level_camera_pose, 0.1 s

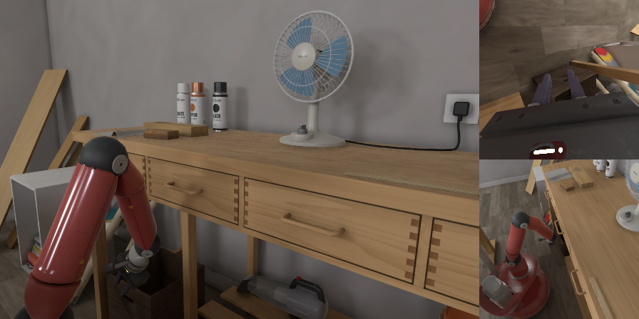R -381 611 954, -51 81 29, -69 -58 43, 31. Camera 1004, 0 19 98, 100 -1 0
R405653488449581529431442543031

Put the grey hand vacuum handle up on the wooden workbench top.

R420655485449576541439435545031
